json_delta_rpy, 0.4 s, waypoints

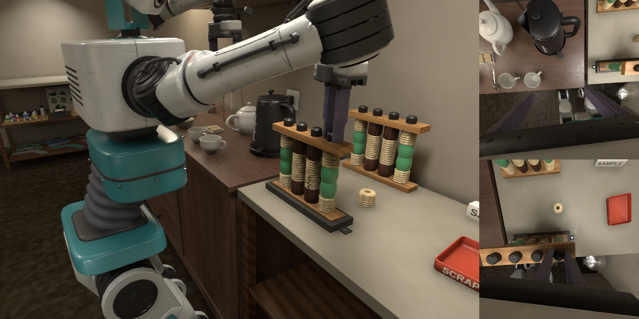R 408 -310 223, 0 0 -100, -29 -96 0, 27. L 400 140 314, 0 0 -100, 0 -100 0, 128. Base. Camera -153 -771 443, 51 78 -37, 83 -56 -2

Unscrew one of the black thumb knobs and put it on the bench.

{"right": {"position": {"x": 0.1, "y": 0.1, "z": 0.0}, "rotation": {"roll": -0.1, "pitch": 0.1, "yaw": 54.0}, "grip": 0.00}, "left": {"position": {"x": -0.5, "y": 0.1, "z": 0.2}}, "base": {"forward": -0.2, "left": 0.0, "turn_left": 0.0}}
